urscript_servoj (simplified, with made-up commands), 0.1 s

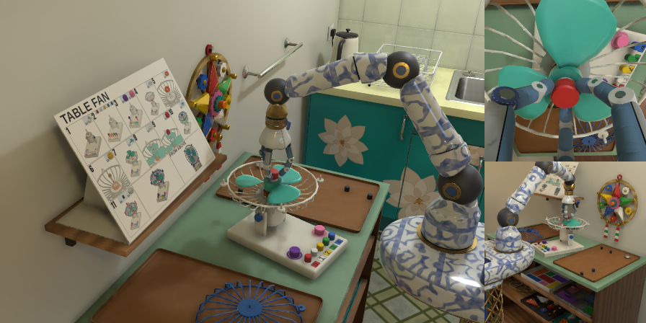R joints 17 32 32 84 -18 69 -131, 567 42 233, 0 0 -100, -85 52 0, 33, tips 0 -24 147, 21 11 148, -21 13 148. Torso joints 542. Base. Camera 95 1341 1007, 35 -81 -47, -91 -41 2
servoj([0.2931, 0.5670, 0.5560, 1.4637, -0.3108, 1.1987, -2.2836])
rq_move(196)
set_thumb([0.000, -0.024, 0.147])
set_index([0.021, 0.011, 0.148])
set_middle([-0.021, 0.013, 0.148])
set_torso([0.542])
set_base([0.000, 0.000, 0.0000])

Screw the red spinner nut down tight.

servoj([0.2249, 0.5476, 0.4508, 1.4635, -0.2487, 1.1873, -1.8478])
rq_move(227)
set_thumb([0.000, -0.014, 0.142])
set_index([0.007, 0.004, 0.141])
set_middle([-0.007, 0.004, 0.141])
set_base([0.000, 0.000, 0.0001])
